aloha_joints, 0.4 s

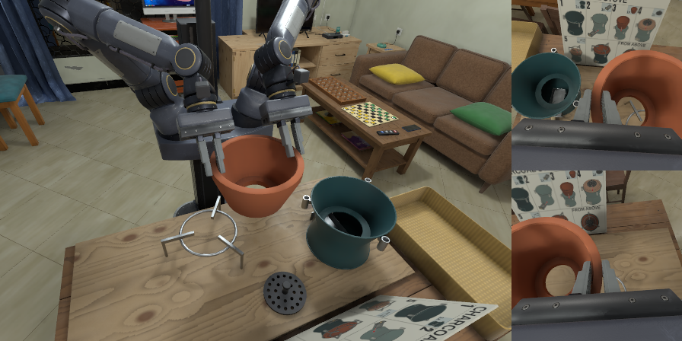R joints 21 27 53 101 105 -53 61, 568 -145 1156, 66 -1 -75, -1 -100 1, 17. L joints -27 27 5 95 119 -43 65, 572 46 1161, 67 0 -74, 0 -100 0, 16. Torso joints 575. Base. Camera 999 -257 1526, -69 33 -64, 39 92 5
[-0.471, 0.471, 0.095, 1.662, 2.070, -0.759, 1.132, 0.15, 0.369, 0.465, 0.930, 1.760, 1.824, -0.922, 1.070, 0.15, 0.575, 0.000, 0.000, 0.000]

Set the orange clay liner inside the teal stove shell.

[-0.321, 0.381, 0.051, 1.684, 2.114, -0.718, 1.045, 0.00, 0.119, 0.712, 0.907, 1.523, 1.724, -1.012, 1.016, 0.00, 0.575, 0.000, 0.000, 0.000]
